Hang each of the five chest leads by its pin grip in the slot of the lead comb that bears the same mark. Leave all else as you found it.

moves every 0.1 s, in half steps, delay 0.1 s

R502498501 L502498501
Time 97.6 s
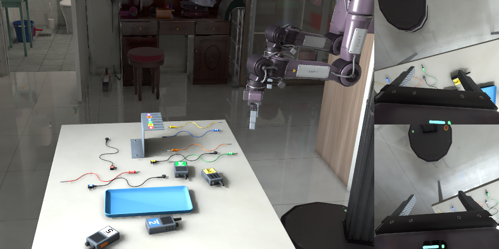C523 R595663746500600500479500402110e673627789 L566671657500600500479500402110e653627681

B501502501
B504507503
R502500501 B508513506
B512520509
B515527512
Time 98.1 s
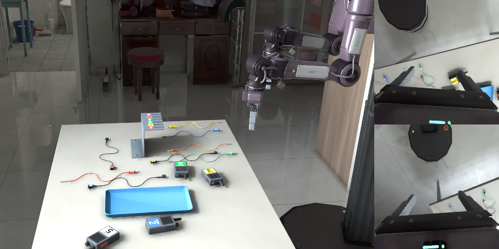C523 R592662742500600500480500402110e670627787 L564670652500600500480500402110e651627679

B519533514
B522538516
B525543519
B527547521
B529551522
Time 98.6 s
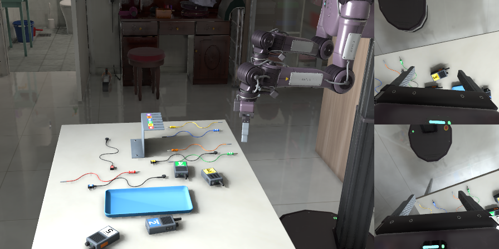C523 R576663718500600500487500401110e652627769 L554670626500600500486500401110e639627660

B530554524
B532557525
B533558525
B533559526
B533560526
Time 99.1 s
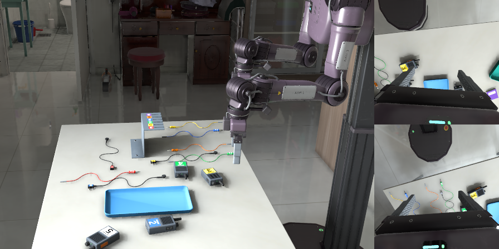C523 R555663680500600500496500400110e627627739 L542671586500600500496500400110e624627629

B533559526
B532557525
B531554524
L504496506 B529551522
B527547521
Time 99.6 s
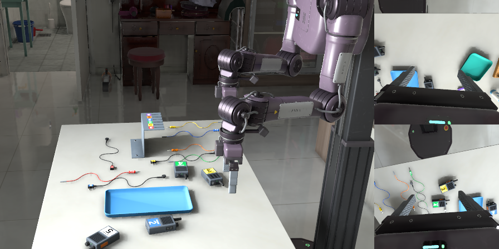C523 R538663639500600500506500400110e603627704 L534671545500600500506500400110e611627595

B525544519
B522539517
B519533515
B516527512
B512521509
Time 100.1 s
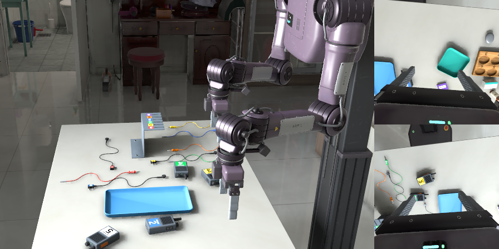C523 R528663610500600501512501401110e588627678 L530671516500600500512500401110e605627570

B508514506
B504508504
hold
hold
hold
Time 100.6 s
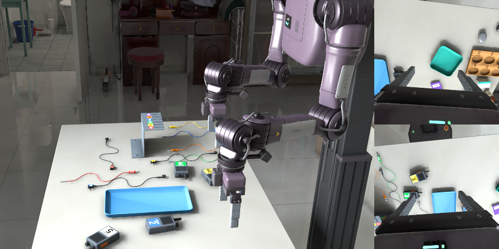C523 R526663603500600500514500401110e584627670 L530670509500600500514500401110e603627562

hold
hold
hold
hold
hold
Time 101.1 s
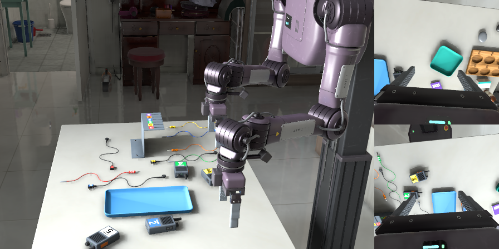C523 R526663602500600500514500401110e584627670 L530671509500600500514500401110e603627562

hold
hold
R491510524495496506460
R479520545490488513460
R471526564487462523460
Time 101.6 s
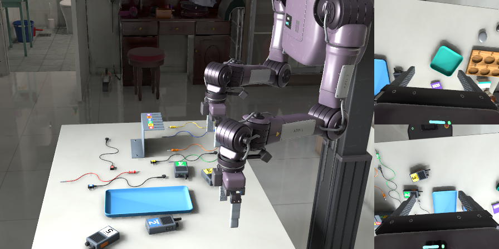C523 R525664606497600498517498401110e585627672 L530671509500600500514500401110e603627562

R465528572488434530460
R466528574498418523460
R470526574509414515460
R471524572514412513469
R471524572515412511500
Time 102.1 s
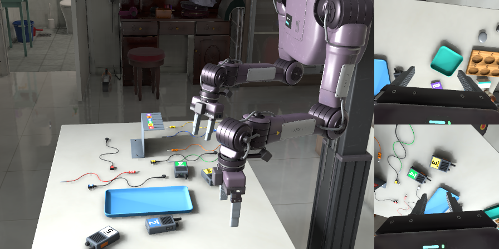C523 R515672625484598487576504435041e598628681 L530670509500600500514500401110e603627562

R472524575516412509500
R474526576517410506500
R473524578519410502500
R473524578520412500500
R474524576517412497500
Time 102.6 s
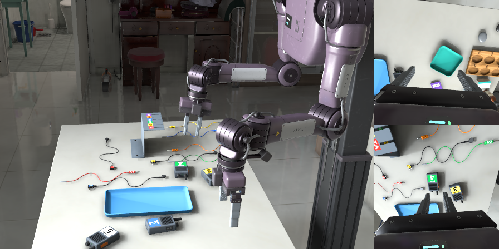C523 R507679646489599491598513516032e596628677 L530670509500600500514500401110e603627562

R476524577515410496500
R475524574513410495500
R475526574513412495500e445494528
R475530572509410495500e457492542
R476534571506410496500e457488559
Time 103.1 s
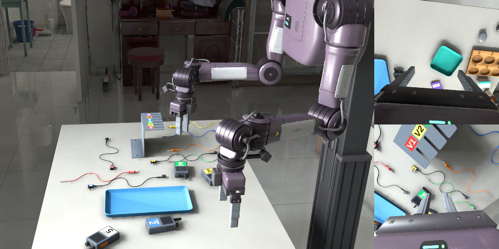C523 R500687666498600498551503586032e581627680 L530671509500600500514500401110e603628562

R476542566503414499500e454480585
R479552559500422500500e456472594
R484554550500448500500e466472573
R488548536500476500500
R494528517499490502500
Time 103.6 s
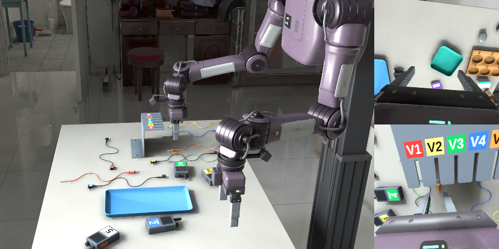C523 R493700683501600500487500599032e570622700 L530670509500600500514500401110e603627562

hold
hold
hold
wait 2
R504498502
hold
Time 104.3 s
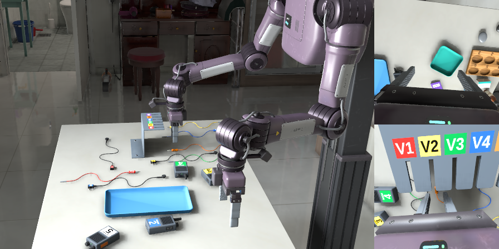C523 R493703684500600500484501599032e569620702 L530670509500600500514500401110e603627562

hold
R503498499
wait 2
R501532498502504501494
R501562498502506501500
R502558501
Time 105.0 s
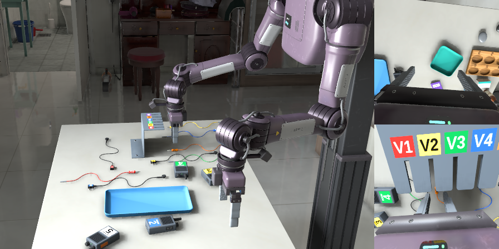C523 R493706683500600500486500599032e569620702 L530670509500600500514500401110e603627562

R502538501
R502518501
hold
hold
R503498499500500500474
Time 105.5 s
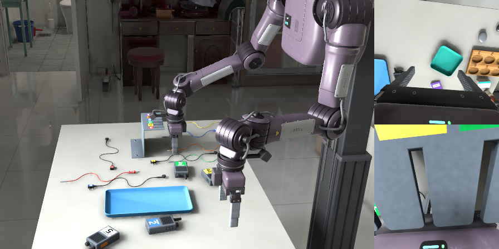C523 R493715684500600500487500599026e566619702 L530670509500600500514500401110e603627562

hold
hold
hold
hold
hold
R503470499499502502500
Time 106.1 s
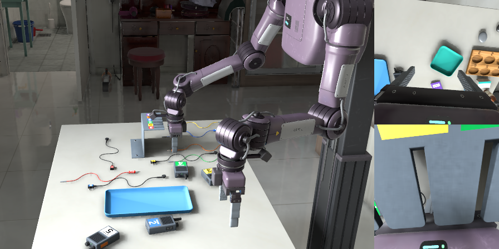C523 R493715684500600500487500599009e566619702 L530670509500600500514500401110e603627562

R503436499500502504500e524508505
R502408505503504512500e545510512
R502388510506508525500e562510522
R501384518511510538500e578496549
R500390524513514548500e580472583
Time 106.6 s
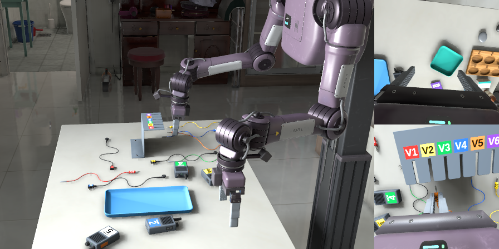C523 R493693685485599504492495600009e577621706 L530671509500600500514500401110e603627562

R500418524510514549500e561446607
R498452523508510545500e533426610
R494478522506508540500
R494490522504506535500
R494496522504506535500
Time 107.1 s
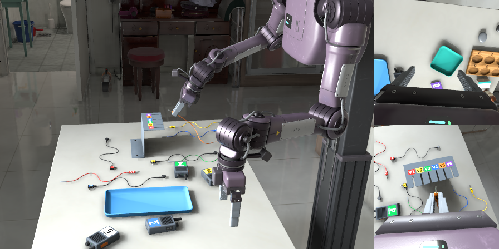C523 R492677691448584516507486599009e591607731 L530670509500600500514500401110e603627562

R496498522506506536500
R493498525506508540500
R488498530503510546500
R481500531503510554500
R473500529506510564500
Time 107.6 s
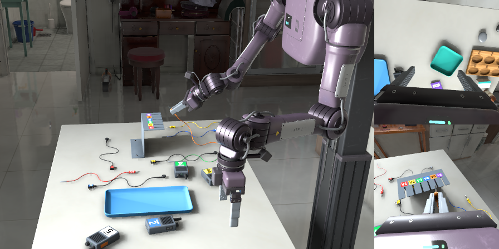C523 R489677698422558523519488597009e587600737 L530670509500600500514500401110e603627562

R473500521506508569500
R477500511504506568500
R485498504503504556500
R492498498501502540500
R498500499501500522500
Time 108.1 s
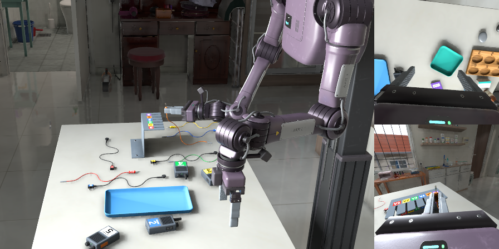C523 R483678702404506528528498596009e586617717 L530670509500600500514500401110e603627562

hold
hold
hold
R494506499
R486512498498502499500
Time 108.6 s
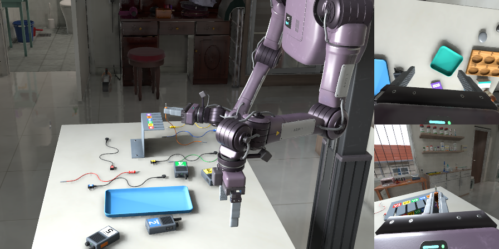C523 R482678703404500528528500596009e585620711 L530670509500600500514500401110e603627562

R484512497
R486506498
R485502500
R481498498
R478492496
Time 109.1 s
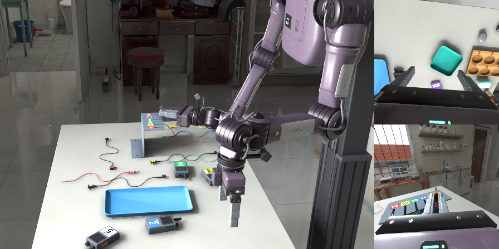C523 R477680702404500529529500596009e581622706 L530670509500600500514500401110e603627562

R475486497
R473470496
R473456496
R478454499
R485464500499498502500
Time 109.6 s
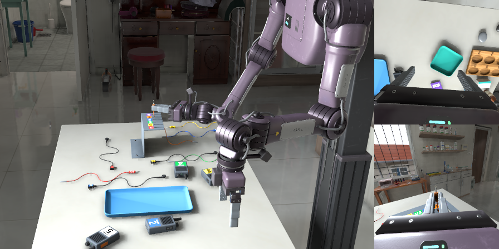C523 R469673701404501529529500596009e578620709 L530670509500600500514500401110e603627562

R500494500
R513524501
R517544501
R513548500
R509536500
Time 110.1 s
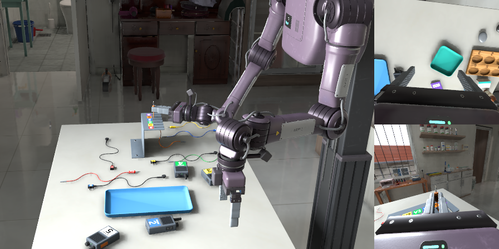C523 R470677701404500528528501596009e578621707 L530670509500600500514500401110e603627562

R504520500500500500510
R502508501501500498506
hold
R504500502
hold
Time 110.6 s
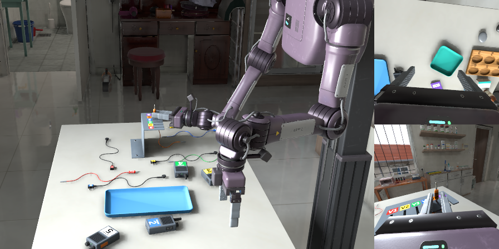C523 R471681701404500528528500596016e577623702 L530670509500600500514500401110e603627562

hold
hold
hold
hold
hold
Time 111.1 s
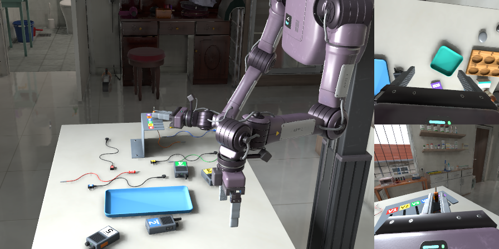C523 R471682701404500528528500596015e577623702 L530670509500600500514500401110e603627562

hold
hold
hold
hold
R510498498
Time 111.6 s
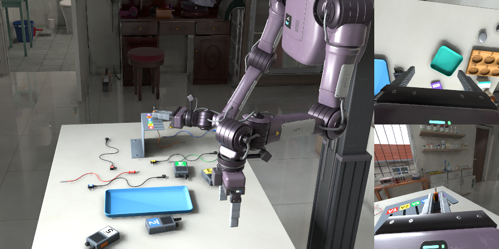C523 R471682701404500528528500596015e577623702 L530670509500600500514500401110e603627562

R520496496
R528492493
R530484492
R533468495
R536452503499500497500
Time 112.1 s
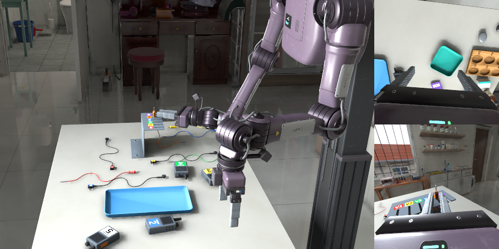C523 R477679699404501528528500596015e581622705 L530670509500600500514500401110e603627562

R557460520499498484500
R577476533498494471517
R591500546499488460500
R599522557497484454500
R603536563496484452500
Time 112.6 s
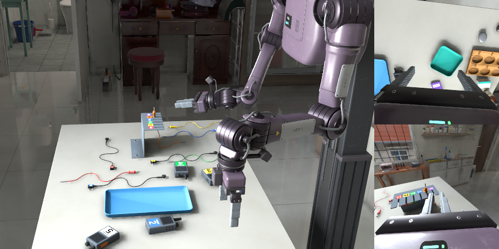C523 R496674708406526522522495597015e592607731 L530670509500600500514500401110e603627562

R600540564496482452500
R600542566495478454500
R601544567494478455500
R599554563492478455500
R593570556492476456500
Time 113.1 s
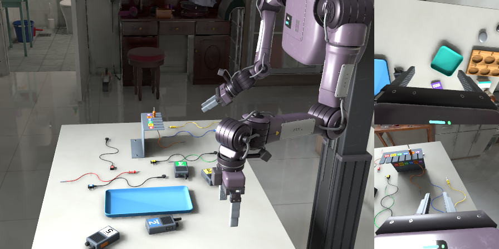C523 R524686725424565503500494600032e590574751 L530670509500600500514500401110e602627562

R572572544492482470500
R547564528496490485500
R525540512499496493500
R510514502
hold
